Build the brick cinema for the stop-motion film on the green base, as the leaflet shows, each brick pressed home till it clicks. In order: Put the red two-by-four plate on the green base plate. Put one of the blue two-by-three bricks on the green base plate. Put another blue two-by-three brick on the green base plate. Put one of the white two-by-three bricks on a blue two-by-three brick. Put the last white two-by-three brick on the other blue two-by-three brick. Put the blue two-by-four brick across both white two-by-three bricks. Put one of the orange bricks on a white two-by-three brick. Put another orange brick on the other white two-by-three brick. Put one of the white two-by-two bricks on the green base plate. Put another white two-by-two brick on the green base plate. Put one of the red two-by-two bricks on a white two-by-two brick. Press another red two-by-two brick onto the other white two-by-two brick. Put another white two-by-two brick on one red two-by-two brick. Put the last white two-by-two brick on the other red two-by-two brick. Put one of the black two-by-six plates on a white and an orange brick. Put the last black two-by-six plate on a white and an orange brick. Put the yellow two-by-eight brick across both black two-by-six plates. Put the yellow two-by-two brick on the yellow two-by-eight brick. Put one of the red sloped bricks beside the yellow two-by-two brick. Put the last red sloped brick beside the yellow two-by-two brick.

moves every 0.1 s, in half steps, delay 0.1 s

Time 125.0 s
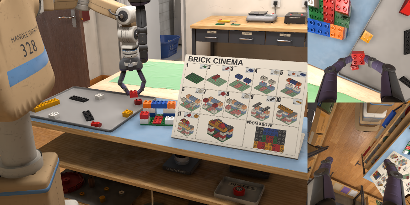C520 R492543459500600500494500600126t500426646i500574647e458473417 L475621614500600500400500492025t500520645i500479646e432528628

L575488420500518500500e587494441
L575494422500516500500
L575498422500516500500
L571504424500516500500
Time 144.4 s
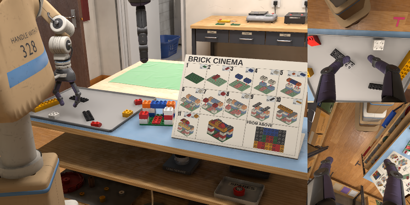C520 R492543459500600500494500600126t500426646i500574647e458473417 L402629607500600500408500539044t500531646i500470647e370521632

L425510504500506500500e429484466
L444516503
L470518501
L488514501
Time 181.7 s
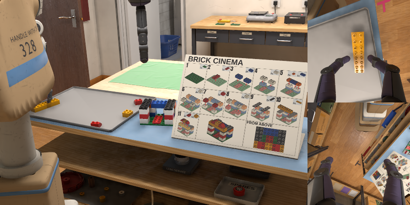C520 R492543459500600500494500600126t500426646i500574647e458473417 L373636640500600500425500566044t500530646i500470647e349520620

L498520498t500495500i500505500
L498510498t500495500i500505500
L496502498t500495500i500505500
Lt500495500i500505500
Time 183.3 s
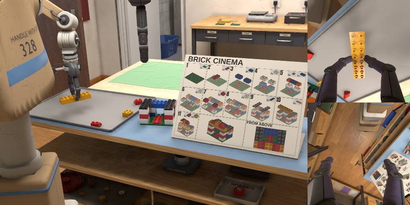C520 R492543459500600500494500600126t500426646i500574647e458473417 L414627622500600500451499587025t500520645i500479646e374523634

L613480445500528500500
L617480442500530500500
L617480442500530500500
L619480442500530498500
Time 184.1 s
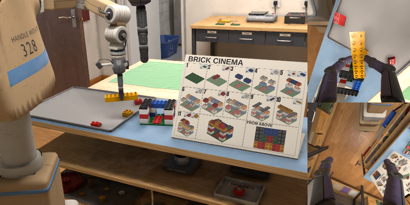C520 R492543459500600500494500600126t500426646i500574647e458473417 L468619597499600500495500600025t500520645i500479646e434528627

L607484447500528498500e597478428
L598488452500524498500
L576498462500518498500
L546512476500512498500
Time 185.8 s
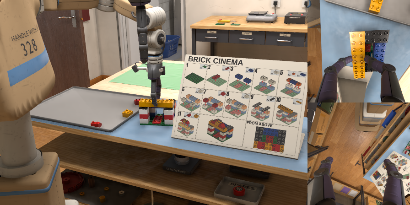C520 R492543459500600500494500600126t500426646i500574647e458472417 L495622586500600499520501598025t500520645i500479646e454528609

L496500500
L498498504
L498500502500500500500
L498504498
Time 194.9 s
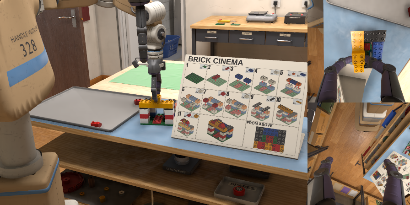C520 R492543459500600500494500600126t500426646i500574647e458473417 L496618586500600499519501598024t500521645i500480645e454524609

hold
hold
L494506497
L494492497
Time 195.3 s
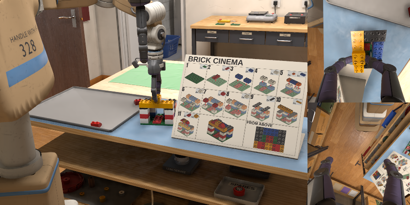C520 R492544459500600500494500600126t500426646i500574647e458473417 L496618586499600499519501598024t500521645i500480645e454524609

L496492498
hold
L494494497
hold
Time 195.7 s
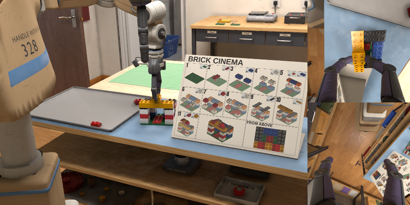C520 R492543459500600500494500600126t500426646i500574647e458473417 L496618586499600499519501598025t500521645i500480645e454524609

hold
hold
L496498496
hold
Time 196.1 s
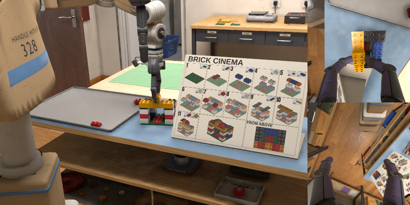C520 R492543459500600500494500600126t500426646i500574647e458473417 L495617586499600499519502598025t500521645i500480645e454524609

L496498498502500498500
L498498502
L498498498
L499498494
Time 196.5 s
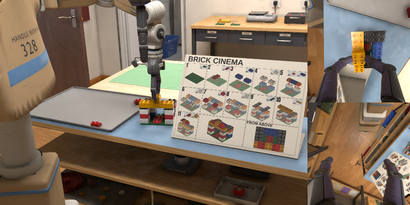C520 R492543459500600500494500600126t500426646i500574647e457473417 L495618586499600500519501598025t500521645i500480645e454524610

L496498496
L492498499
L496496502
L502496500
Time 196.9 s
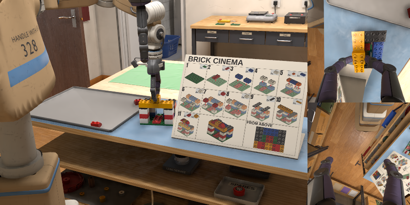C520 R492543459500600500494500600126t500426646i500574647e458473417 L495618586500600500519501598025t500521645i500480645e454524610

L500498496
L495498492
L494498496
L496500500
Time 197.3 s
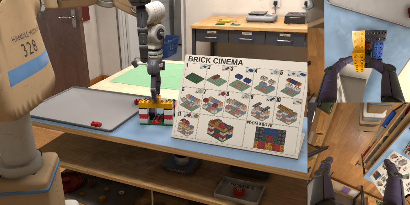C520 R492543459500600500494500600126t500426646i500574647e458473417 L495618585500600500519501598025t500521645i500480645e454524609

L498500502
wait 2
L498498500
L496494500
L496496500500500500500
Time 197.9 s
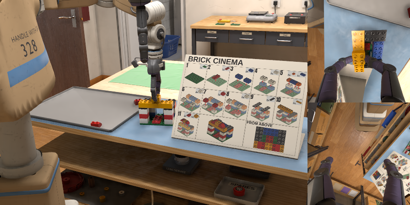C520 R492543459500600500494500600126t500426646i500574647e458473417 L495618586499600500519501598025t500521645i500480645e454524610

L496498500498502500500
L496498500
L498498500
L498498496
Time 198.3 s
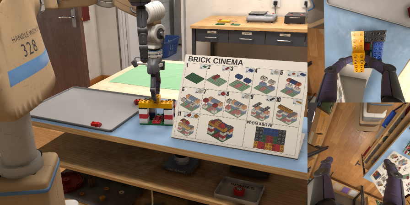C520 R492543459500600500494500600126t500426646i500574647e458473417 L495618586499600498520502598025t500521645i500480645e453524610

L495498494
L494498497
L494498503
L496500502
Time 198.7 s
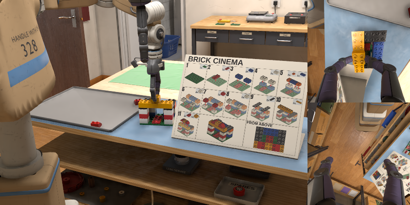C520 R492543459500600500494500600126t500426646i500574647e458473417 L495618586499600499520502598025t500521645i500480645e453524610

L498500498
hold
hold
L500506496
L500510496502500502500
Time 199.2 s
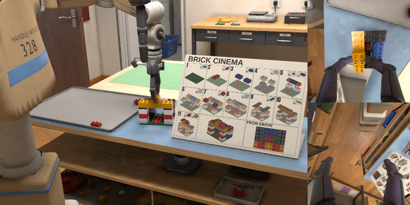C520 R492543459500600500494500600126t500426646i500574647e458473417 L495618586499600499520501598025t500521645i500480645e454524610

L498514498
L496518498
L498516498
hold
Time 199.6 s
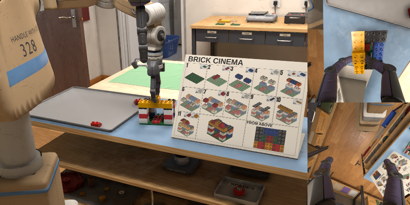C520 R492543459500600500494500600126t500426646i500574647e458473417 L495619586499600500520501598024t500521645i500480645e454525609

hold
L498506498t500484494i500524491
L498500498t500501500i500501500
L498498498t500502500i500498500
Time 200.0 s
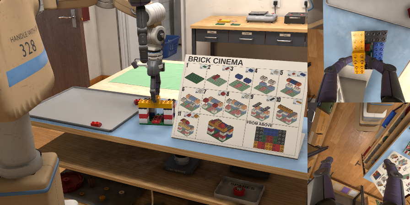C520 R492544459500600500494500600126t500426646i500574647e458473417 L495619586498600500520501598026t500522645i500479645e454525609

L498494498t500504500i500496500
L496478498t500505500i500494500
L488462497500496498500t500506501i500494501
L466462495500482498500t500504501e482474521
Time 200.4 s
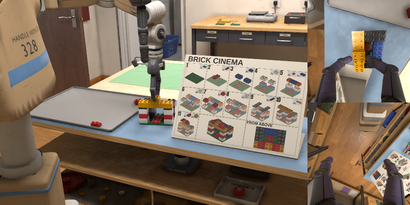C520 R492543459500600500494500600126t500426646i500574647e457473417 L494616586499600499519501598037t500527645i500474646e453523611

L446472495500466500500t500503501i500497501e476474528
L432488494500454500500e471486530
L426504494500448500500
L424514493500446502500i500499500
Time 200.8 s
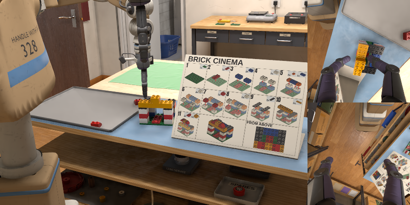C520 R492543459500600500494500600126t500426646i500574647e457473417 L481613585500600500488500599043t500530646i500471647e446520618

L426520494500444502500
L426522494500444500500
L428522494500446500500
L426524494500446500500
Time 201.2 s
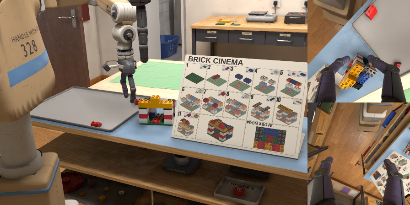C520 R492543459500600500494500600126t500426646i500574647e457473417 L466618584500600500450500586043t500530646i500470647e439525623

L426522494500446500500
L426522494500444500500
L428524492500446502500e481516514
L430526492500446500500e483518511
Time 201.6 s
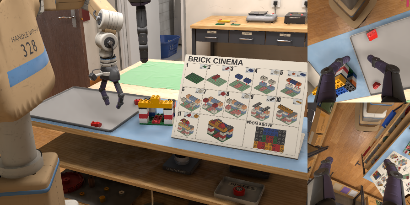C520 R492543459500600500494500600126t500426646i500574647e458473417 L451624583500600500420500560043t500530646i500470647e434529627

L432528494500448500500e481522508
L440530495500454500500
L450532496500462500500
L470526495500478500500
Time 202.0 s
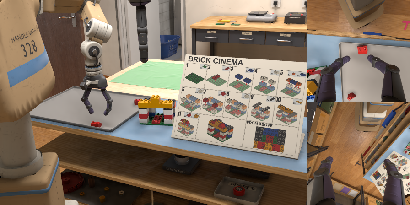C520 R492543459500600500494500600126t500426646i500574647e457473417 L438631582500600500404500529044t500530646i500470647e430534628

L486518497
hold
L500500498
hold
